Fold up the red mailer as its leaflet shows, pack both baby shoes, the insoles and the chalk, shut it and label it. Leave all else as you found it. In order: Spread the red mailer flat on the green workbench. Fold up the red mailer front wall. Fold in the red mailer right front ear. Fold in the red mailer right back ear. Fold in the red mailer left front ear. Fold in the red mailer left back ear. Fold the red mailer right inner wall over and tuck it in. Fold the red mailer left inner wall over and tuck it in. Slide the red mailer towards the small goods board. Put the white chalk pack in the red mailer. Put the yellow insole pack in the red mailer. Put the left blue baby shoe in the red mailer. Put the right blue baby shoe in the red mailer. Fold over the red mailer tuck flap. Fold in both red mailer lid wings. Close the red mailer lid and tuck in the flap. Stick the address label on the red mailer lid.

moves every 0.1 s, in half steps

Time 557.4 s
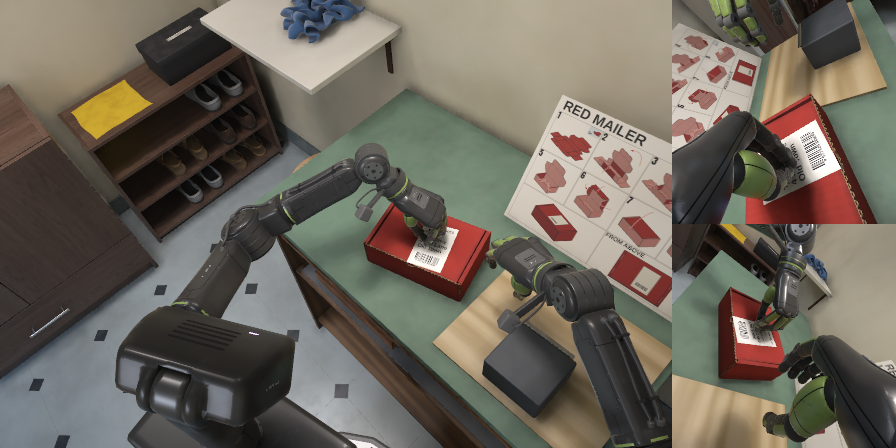C553 R543714371499597523458479588051t515513624i521580625m504580625r487580622l473583609e565689266 L510733410502600499408502540000t513458622i521450625m503450626r487449621l472447609e419706404

hold
hold
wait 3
L499500499
hold
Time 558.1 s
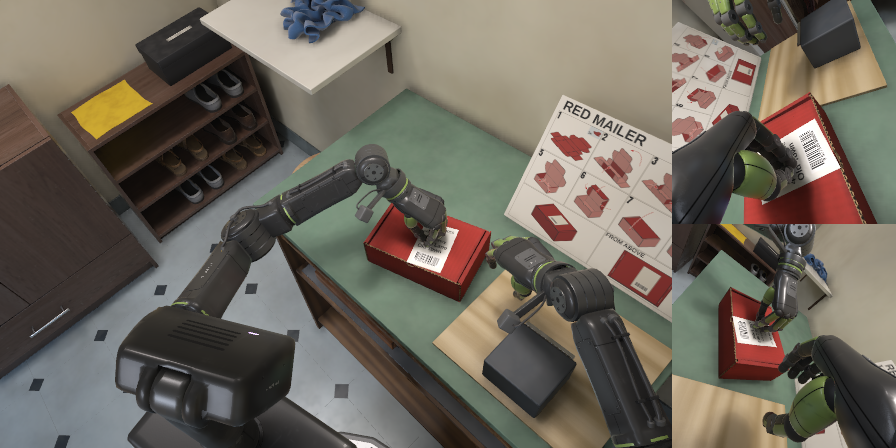C553 R543714371499597523458479588051t515513624i521580625m504580625r487580622l473583609e565689266 L510734410502600499408502540000t513458622i521450625m503450626r487449621l472447609e419707404

hold
hold
L496498499
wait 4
L499500499
hold
hold
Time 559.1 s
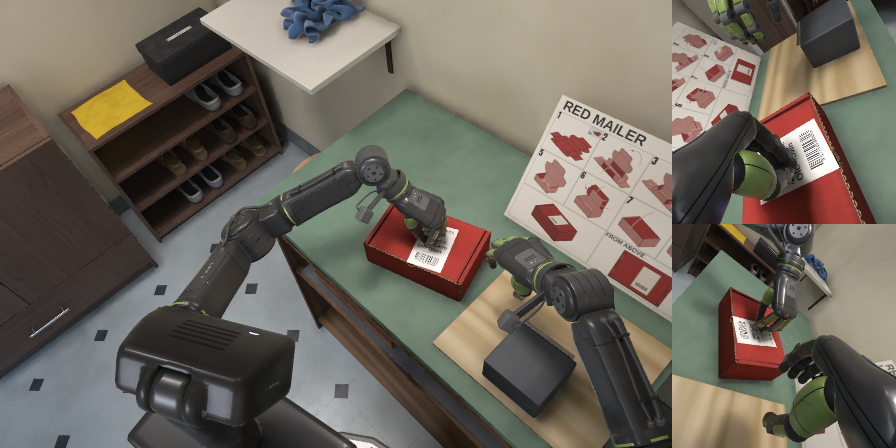C553 R543714371499597523458479588051t515513624i521580625m504580625r487580622l473583609e565689266 L510734410502600499408502540000t513458622i521450625m503450626r487449621l472447609e419707404

L497498500
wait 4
L496498499
hold
hold
L497498500
hold
L499500501
L502500504
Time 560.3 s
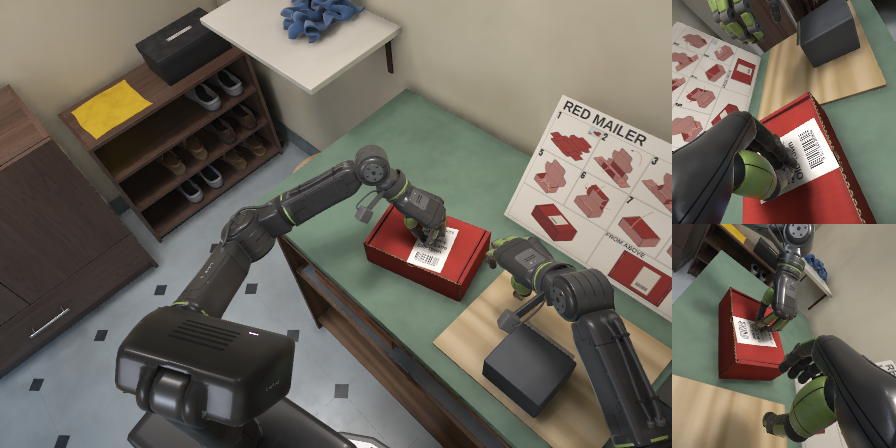C553 R543714371499597523458479588051t515513624i521580625m504580625r487580622l473583609e565689266 L510734410502600499408502540000t513458622i521450625m504450625r487449621l472447609e419707404

L500500506
hold
hold
hold
L500500503
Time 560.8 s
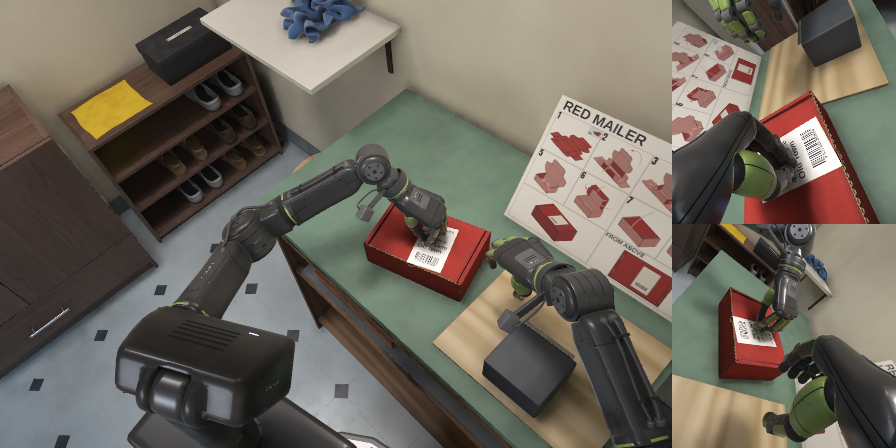C553 R543714371499597523458479588051t515513624i521580625m504580625r487580622l473583609e565689266 L511734411502600499409502540000t513458622i521450625m504450625r487449621l472447609e420707403

L502500507
L503500508
L503500508
hold
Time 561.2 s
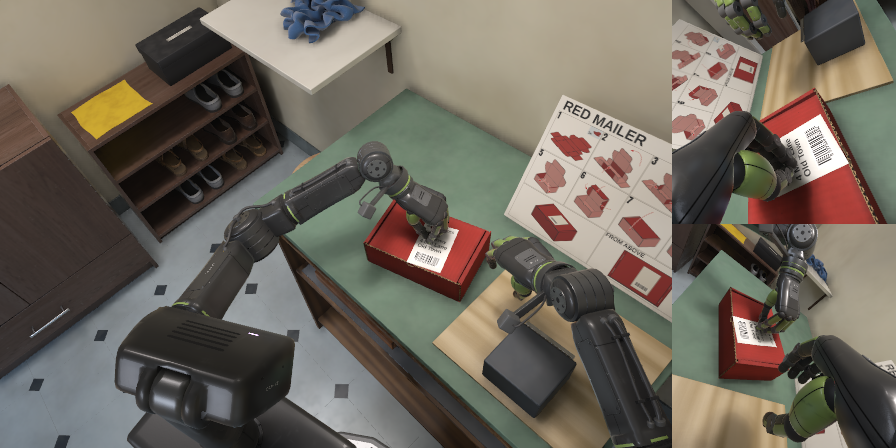C553 R543714371499597523458479588051t515513624i521580625m504580625r487580622l473583609e565689266 L512734412502600499408502540000t513458622i521450625m504451625r487449621l472447609e421706403

hold
hold
L504500504500502500500
L510502509500504500500
L516502512500504500500
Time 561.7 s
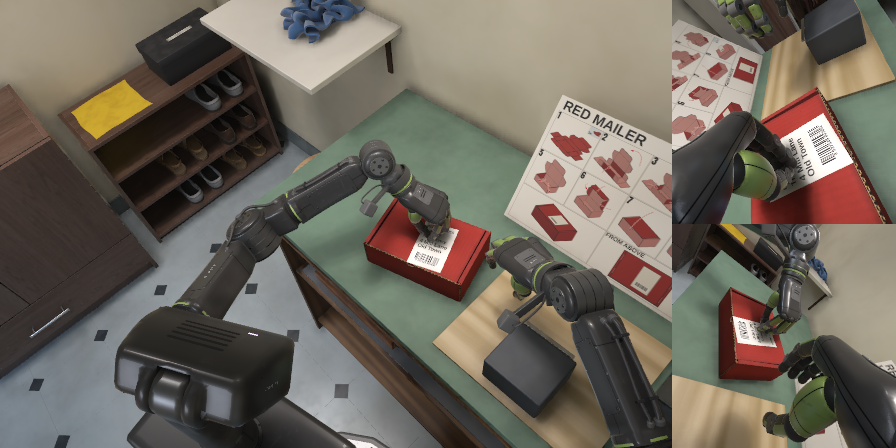C553 R543714371499597523458479588051t515513624i521580625m504580625r487580622l473583609e565689266 L513734413502600499409502542000t513458622i521450625m504451625r487449621l472447609e423706403

L518504516500504500500m500499500
L518504519
L515504516
L501504499503500500500
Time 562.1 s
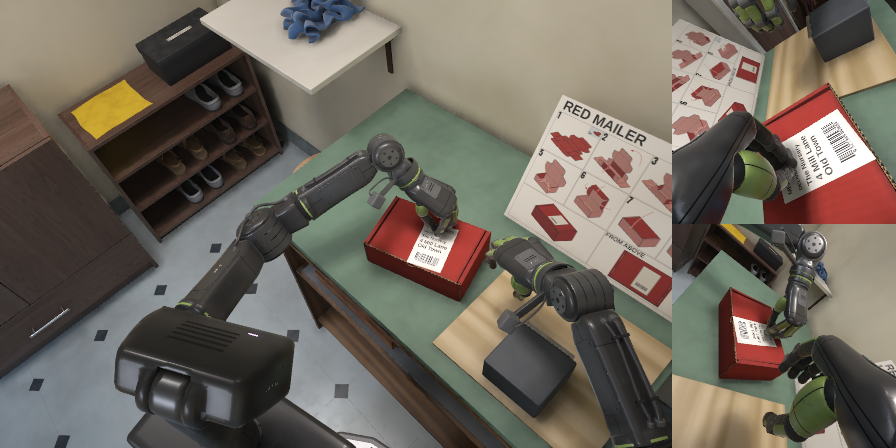C553 R543714370499597523458479588051t515513624i521580625m504580625r487580622l473583609e565689267 L517734417502600499410503543000t513458622i521451625m504451624r487449621l472447609e429703400

L488504478
R497498500 L480506466503500500500m500500501
L477506463503500500500t501499499e465516509
L478506461501502499500e468512509
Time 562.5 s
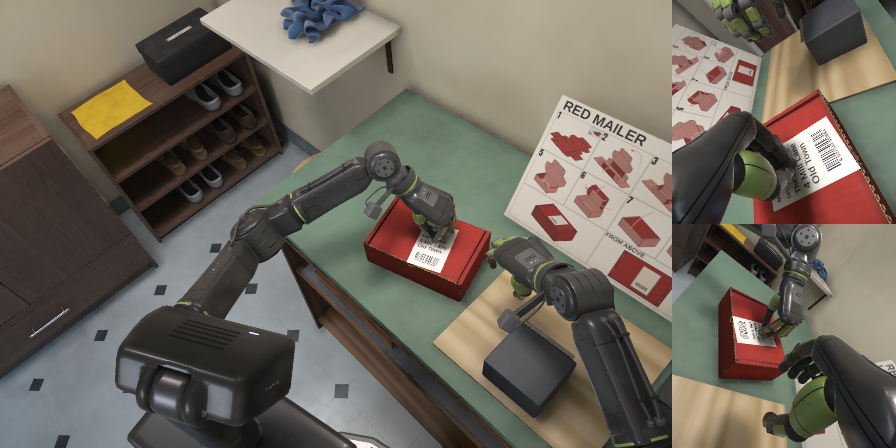C553 R543714371499597523458479588051t515513624i521580625m504580625r487580622l473583609e565689266 L514734411503600502410502543000t513458622i521451625m504451625r487449621l472447609e423706402

L478506461501502499500
L477506463i500501500
L479506464501500501500
L479506464503500500500
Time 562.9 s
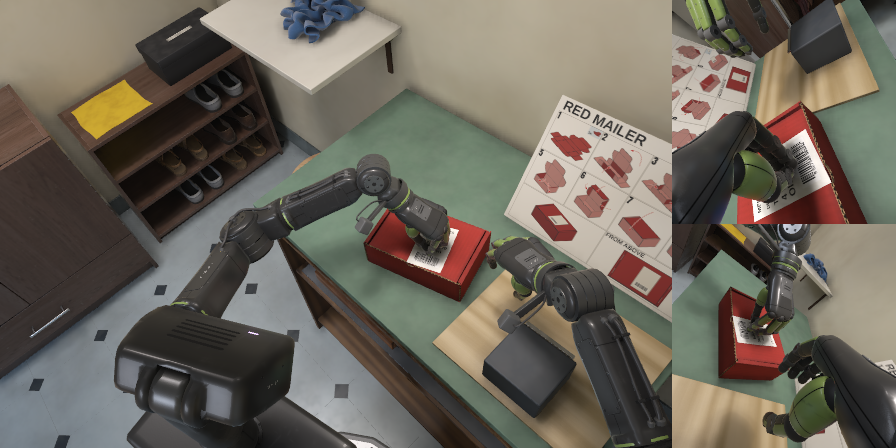C553 R543714371499597523458479588051t515513624i521580625m504580625r487580622l473583609e565689266 L511734404504600503410502544000t513459622i521451625m504451625r487449621l472447609e417708404

L480506466
L485506478t500501500i500499500m500498500r500499500l500498500
L492506490499500501500t500507500i501493501m500493500r500494500l500494500
Lt500510501i500494500m499489502r500492500l499492500
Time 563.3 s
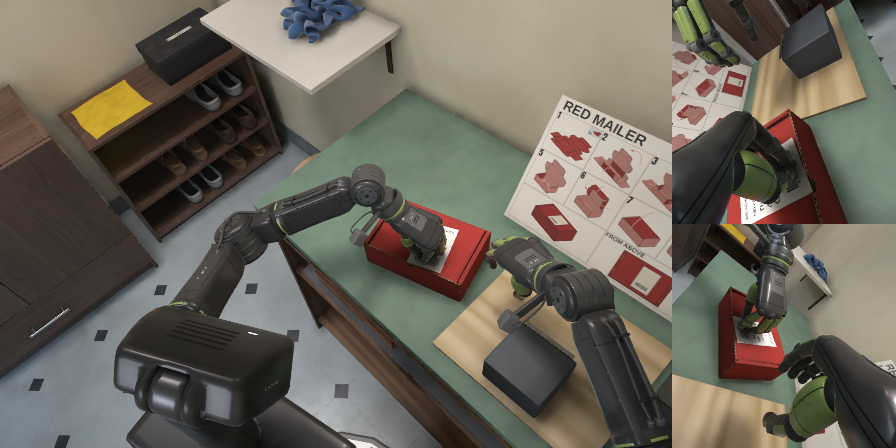C553 R543714371499597523458479588051t515513624i521580625m504580625r487580622l473583609e565689266 L508735399505600504410503543000t513460622i521452625m504450625r487448621l472446609e415710404

L497504497499500501500t500509501i501489502m500492501r500492500l500494500
L496504499497500503500t501507501i501483500m500489500r500493500l500493500
Lt501506501i501477501m500488500r500493500l500493500
L499504499i500480499m501488500l500494500
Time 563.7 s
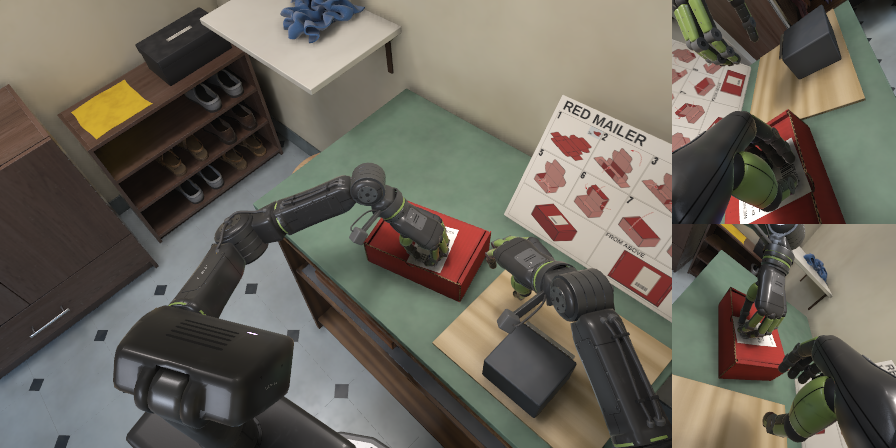C553 R543714371499597523458479588051t515513624i521580625m504580625r487580622l473583609e565689266 L508735399504600503410502543017t513470623i522439624m504437625r487437621l472436609e415709404

L500504503499500501500t502504501i499486499m501491500
L506504514t502502501i499494499m501496500
L511504526t501493499i499507500m500503500
L514502535499500499500t500480494i500515499m500509499
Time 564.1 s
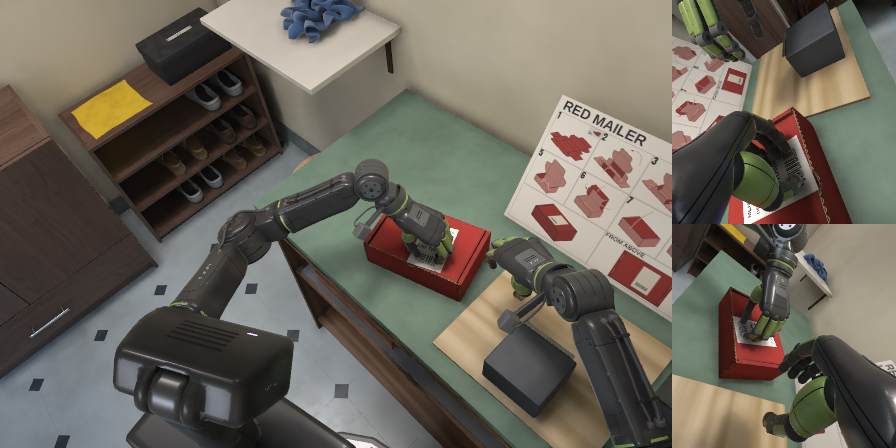C553 R543714370499597523458479588051t515513624i521580625m504580625r487580622l473583609e565689266 L509734401503600502410502543028t517471623i521427624m505429625r487435621l472433609e417709404

L516502536t501470488i500520496m500512497r500499500l500499500
L517502535499500501500t503474489i500516496
L516498533t499518506i500494503m499496502
L514498532500500500500
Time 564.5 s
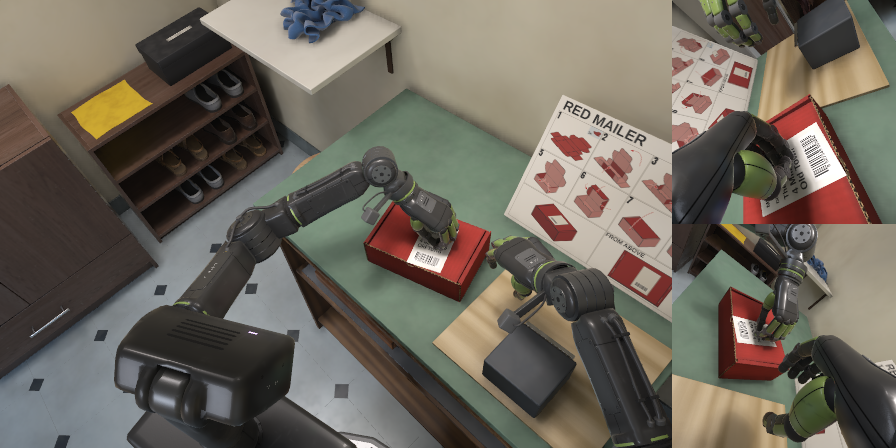C553 R543714371499597523458479588051t515513624i521580625m504580625r487580622l473583609e565689266 L514735409502600500410502543000t516451617i521441623m504440622r487434621l472432609e423706402

L514498535
L516500536500500500500t499509502i500494502
L513502533t498509501i500494500m500495501r500497500l500497500
L508504521500500500500t498508501i500494500
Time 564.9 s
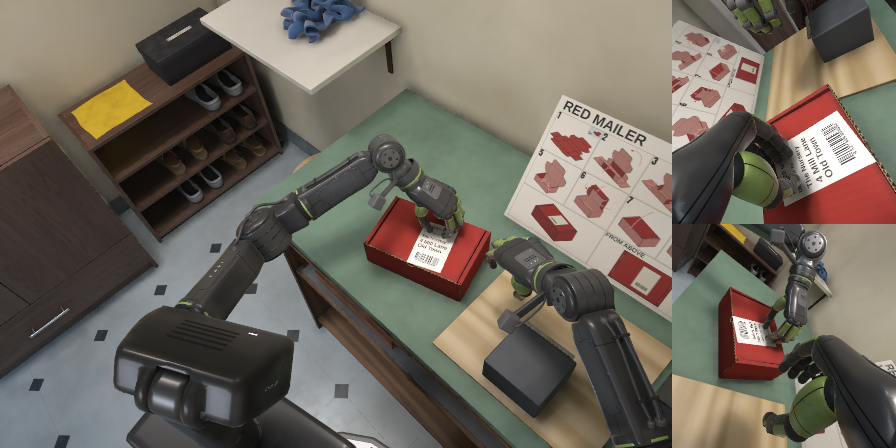C553 R543714371499597523458479588051t515513624i521580625m504580625r487580622l473583609e565689266 L517734416502600499410502543022t516471624i521435625m504434625r487433621l472431609e430703400

Lt498508501i500494500m500497500r500498500
Lt497507501
Lt496509501i500495501m500496501r500497500l500497500
Lt496510501m500496501
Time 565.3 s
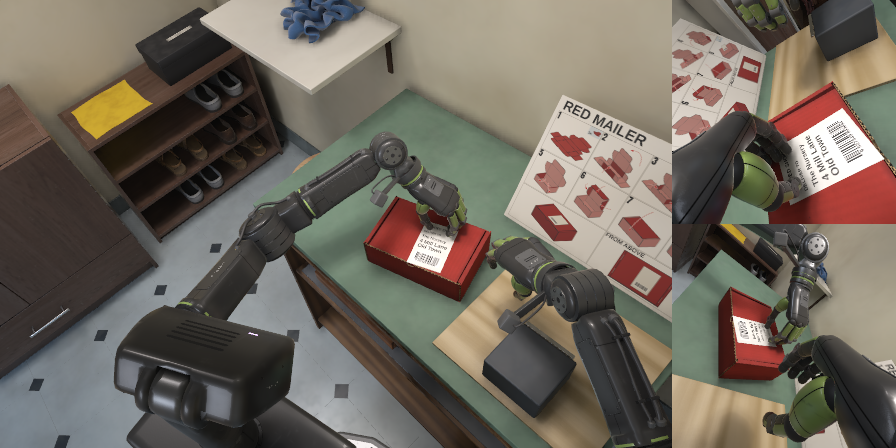C553 R543714371499597523458479588051t515513624i521580625m504580625r487580622l473583609e565689266 L518734417502600499410502543028t517474624i521430625m504431625r487431621l472429609e431702400

Lt496512500i499493500m501493500r500495500l500495500
Lt497511500m501493500l500497500
Lt498509500
hold
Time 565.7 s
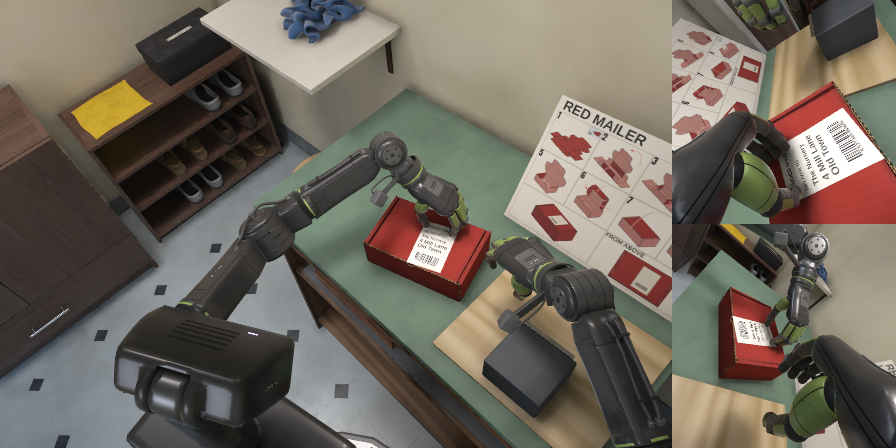C553 R543714371499597523458479588051t515513624i521580625m504580625r487580622l473583609e565689267 L518734417502600499410502543045t513484624i520423625m505425625r487426621l472424609e431702400

Lt501495500i501502500m499500500
Lt502484498i501507499m499503500
Lt503474495i500513498m500506499
Lt503471492i500513497m500507498
Lt502483495m500506499
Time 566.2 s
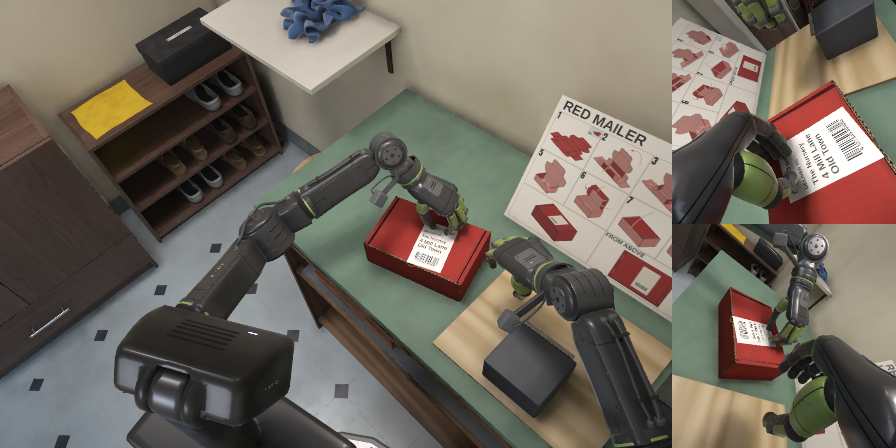C553 R543714371499597523458479588051t515513624i521580625m504580625r487580622l473583609e565689266 L518734418502600499410502543014t516461620i521435623m504429624r487426621l472424609e431702400

Lt500499500i500500501m500502500l500499500
Lt499517505i500491502m500496502r500499500l500498500
Lt498526506i500487503m500492502r500498500l500497500
Lt499522504i500487502m500492502
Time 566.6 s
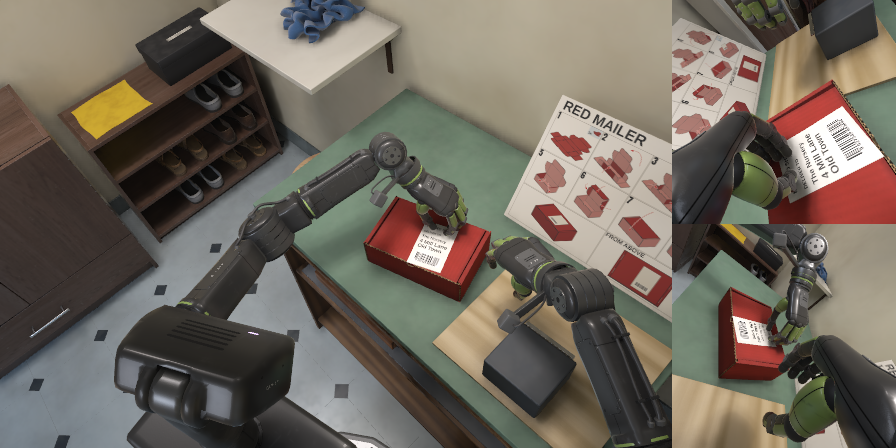C553 R543714371499597523458479588051t515513624i521580625m504580625r487580622l473583609e565689266 L518734418503600499410503543018t516465621i521434624m504431623r487425621l473423609e430702400

Lt499515502i500489501m500492502
Lt500510501i500492500
Lt500508501i500494500m500496501
L494506497t500508501i500498500m500496501
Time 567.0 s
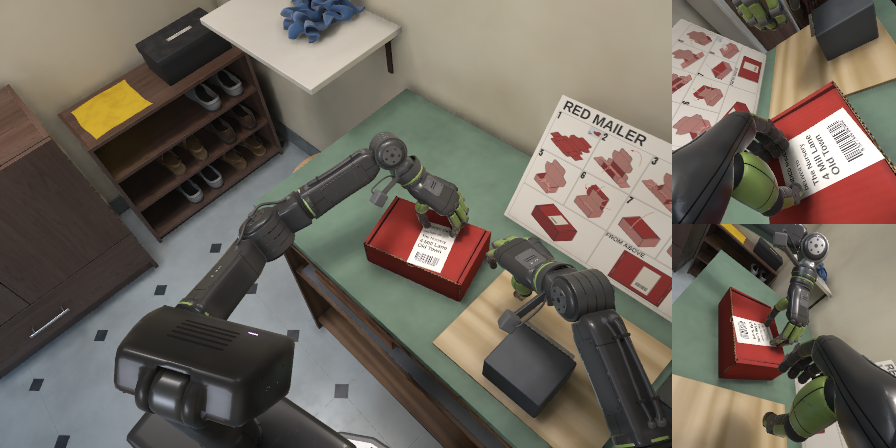C553 R543714371499597523458479588051t515513624i521580625m504580625r487580622l473583609e565689266 L518734417503600499410503543044t515481624i521420625m504424625r487424621l473421609e431702400

L487506485i500503500
L480508471
L477508466501500499500t501496500i500501500m500501500
L477508463t502489499i500501500m500503500r500499500
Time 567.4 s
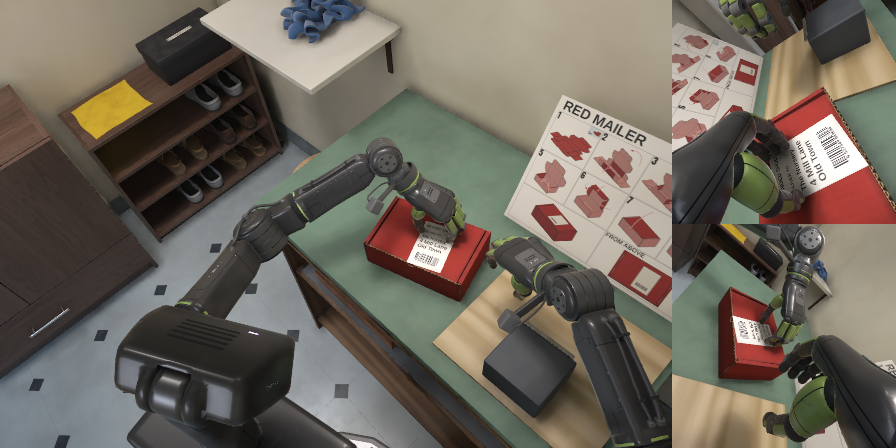C553 R543714371499597523458479588051t515513624i521580625m504580625r487580622l473583609e565689266 L515734413503600501410503543049t513486625i521423625m504422625r487424621l473421609e425705402

L478508461500500500500t503487499i500502500e471512508
L480506463500500500500m500503500
L480506463500500500500i500504499
L478506461t502508501i500499500m500499500
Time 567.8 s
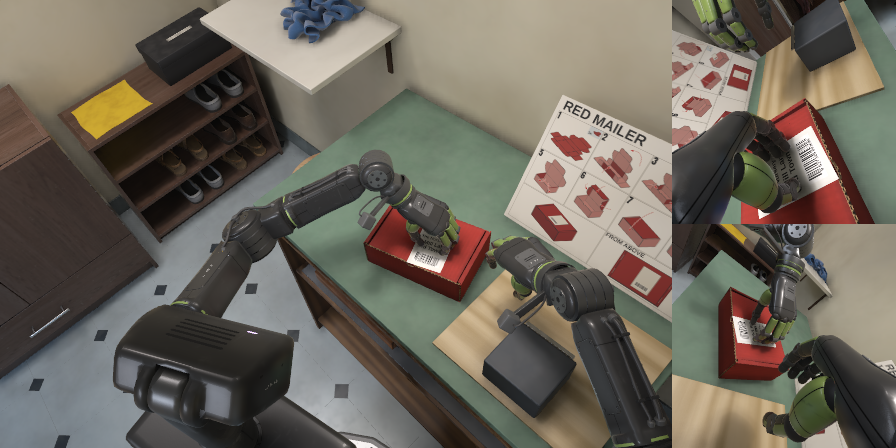C553 R543714371499597523458479588051t515513624i521580625m504580625r487580622l473583609e565689266 L512734407503600502410502543035t513475623i521424625m504425625r487423621l473421609e419707403

L477506463500500500500t502512501m500497500
L480506466t502513501i500498501
L485506478500500500500t503510501m500499500
Lt504507501
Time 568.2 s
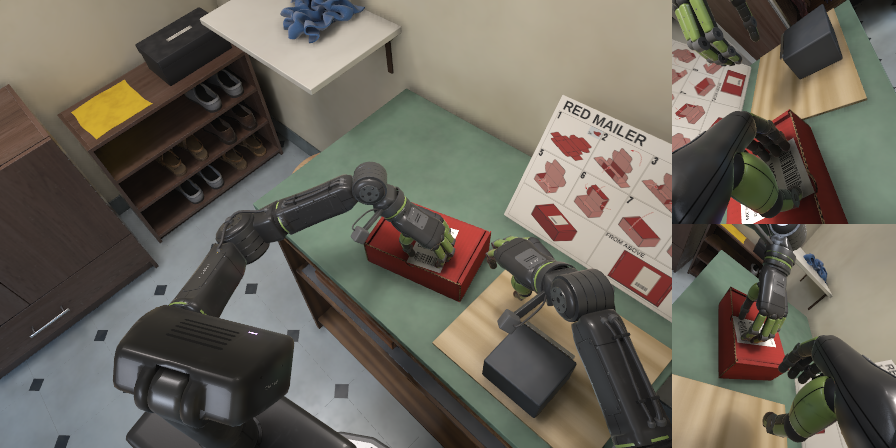C553 R543714371499597523458479588051t515513624i521580625m504580625r487580622l473583609e565689266 L509734399504600503410502543046t513484624i521423626m504423625r487423621l473421609e415709404

hold
L496506499
L496502499t503502500
L496480499
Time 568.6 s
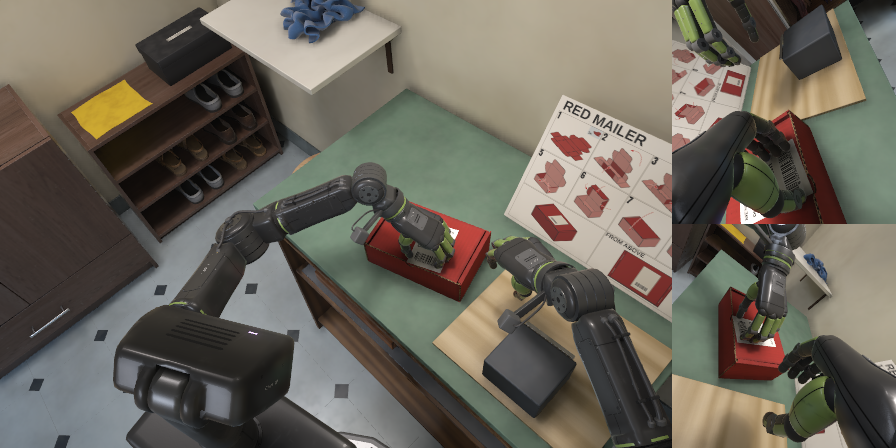C553 R543714371499597523458479588051t515513624i521580625m504580625r487580622l473583609e565689266 L508734399503600503410502543049t516487625i521424626m504423625r487423621l473421609e415709404

L493456502t502500500i500499500l500499500
L481442509500496497500t499497500
L461446519500492494500t498497500m500499500r500499500l500499500
L441460532500488492500t498497500
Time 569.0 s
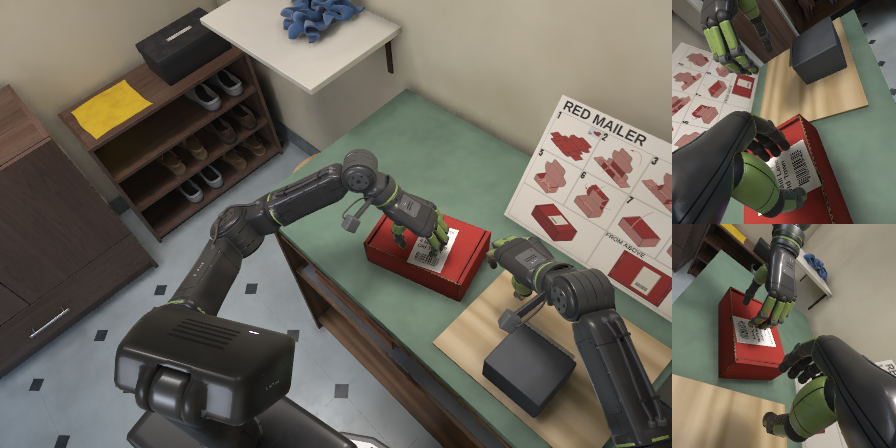C553 R543714371499597523458479588051t515513624i521580625m504580625r487580622l473583609e565689266 L504724401505600503409504541048t516486625i521423626m504423625r487423621l473420609e412705406

L426474543500484492500t499499500i500499500m500498500r500498500l500499500
L420480546500482492500m500499500
L420480546501482490500t500501500i500499500m500499500l500498500e411498503
L421482545500482492500i500499500l500499500
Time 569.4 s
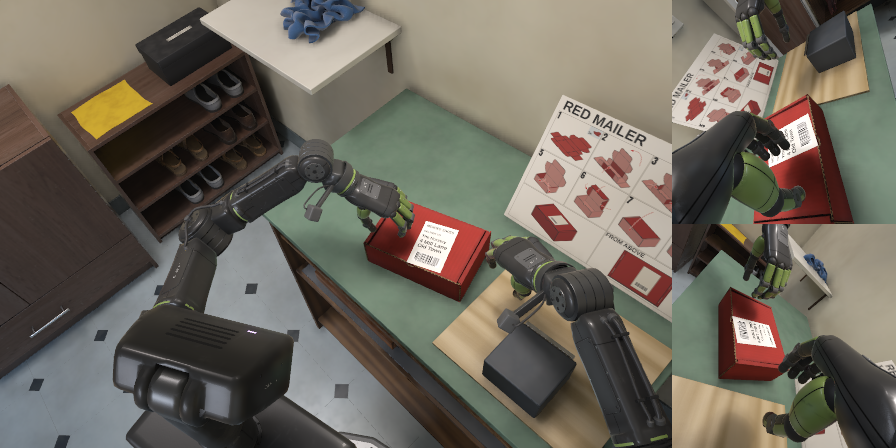C553 R543714371499597523458479588051t515513624i521580625m504580625r487580622l473583609e565689266 L488719411512599504405510528048t515485625i521422626m504422625r487421621l473419609e393706407

L421482545500482492500i500498500m500499500r500499500l500499500
L421480545500482492500i500499500
L421480545500482492500t500501500i500499500m500498500r500498500l500499500
L423482546500482492500i500499500m500499500l500499500
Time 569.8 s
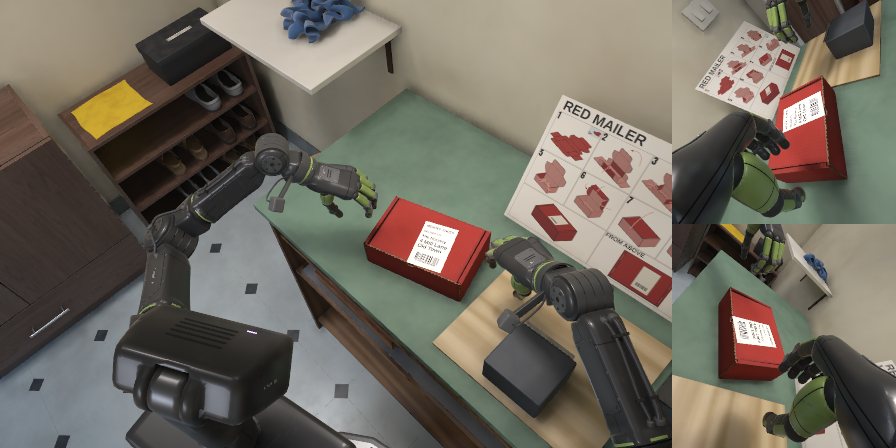C553 R543714371499597523458479588051t515513624i521580625m504580625r487580622l473583609e565689266 L471715422518598506403517515050t515486625i521421626m504420625r487420621l473418609e375705405

L427484544500484492500
L454488526500490494500
hold
hold
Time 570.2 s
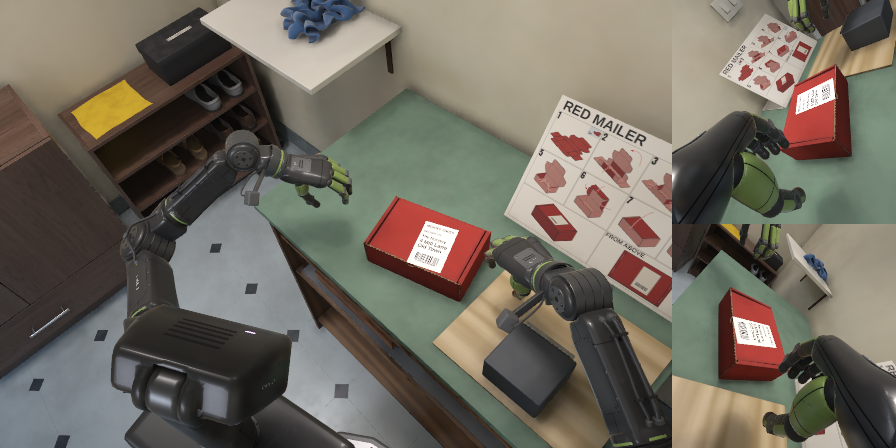C553 R542714371499597523458479588051t515513624i521580625m504580625r487580622l473583609e565689266 L461713428522597508403522507051t515486625i521420626m504420625r487419621l473417609e366704402

hold
hold
hold
hold
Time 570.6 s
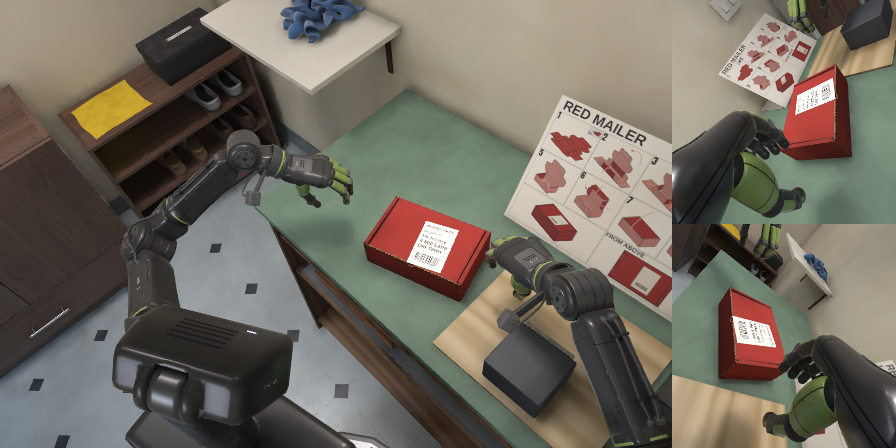C553 R543714371499597523458479588051t515513624i521580625m504580625r487580622l473583609e565689266 L461713428522597508403521507051t515486625i521420626m504420625r487419621l473417609e366704402

L500498497
hold
L500498497
hold
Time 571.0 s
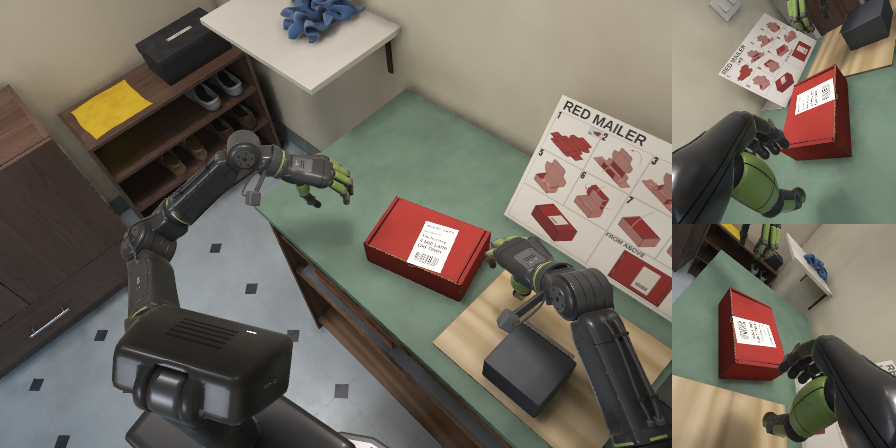C553 R543714371499597523458479588051t515513624i521580625m504580625r487580622l473583609e565689266 L461713428522597508403521507051t515486625i521420626m504420625r487419621l473417609e366704402

hold
hold
hold
hold
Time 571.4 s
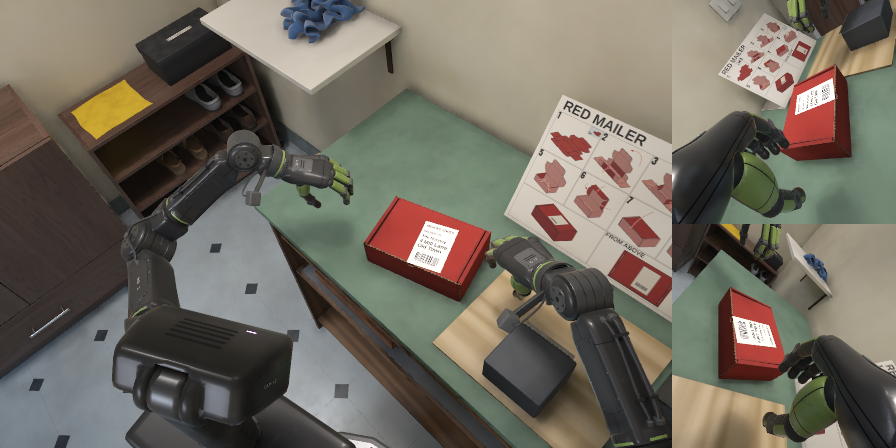C553 R543714371499597523458479588051t515513624i521580625m504580625r487580622l473583609e565689266 L461713428522597508403521507051t515486625i521420626m504420625r487419621l473417609e366704402

done
